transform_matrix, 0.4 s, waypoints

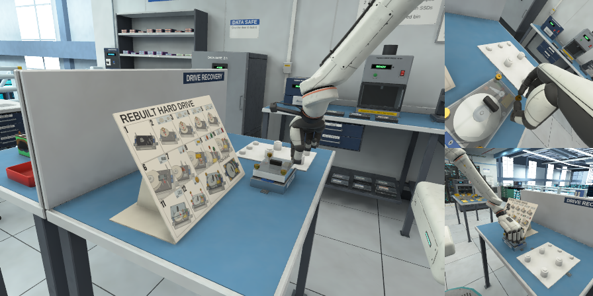R 510 -222 54, 1 -4 -100, 30 -95 4, 8, tips 24 45 155, 25 87 157, 9 62 105, -14 57 94, -31 55 85. Base. Camera 341 657 369, 43 -85 -31, -88 -47 4
matrix: 0.955 0.297 0.010 0.510 0.298 -0.954 -0.037 -0.222 -0.001 0.038 -0.999 0.054; gripper: 0.008; thumb: 0.024 0.045 0.155; index: 0.025 0.087 0.157; middle: 0.009 0.062 0.105; ring: -0.014 0.057 0.094; little: -0.031 0.055 0.085
base: 0.000 0.000 0.000

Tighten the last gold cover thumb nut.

matrix: 0.955 0.297 0.010 0.510 0.297 -0.954 -0.037 -0.222 -0.001 0.038 -0.999 0.054; gripper: 0.000; thumb: 0.025 0.054 0.151; index: 0.027 0.078 0.153; middle: 0.009 0.062 0.103; ring: -0.014 0.057 0.092; little: -0.030 0.056 0.083
